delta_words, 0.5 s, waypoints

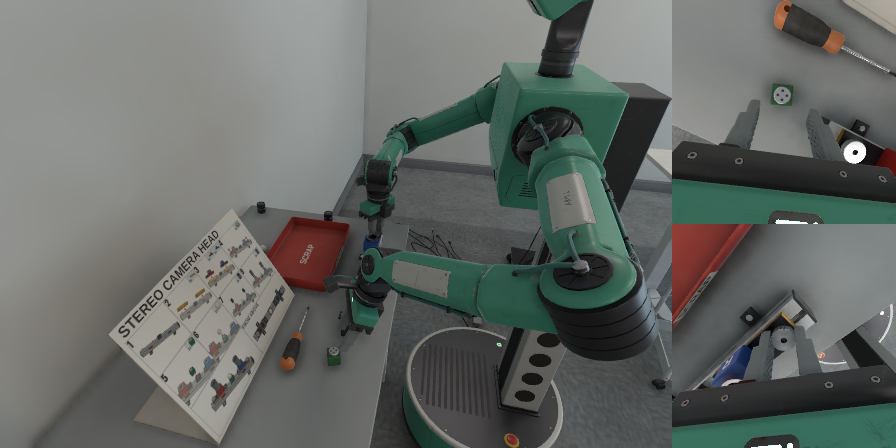R 120 666 994, 0 100 0, 74 0 67, 24. L 13 663 581, -38 92 -2, -5 0 100, 52. Base. Camera 744, 0 54 84, 100 1 0

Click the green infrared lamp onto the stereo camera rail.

R near 1 cw 13 close 24 L down 2 near 1 tipaway 0 B500500500
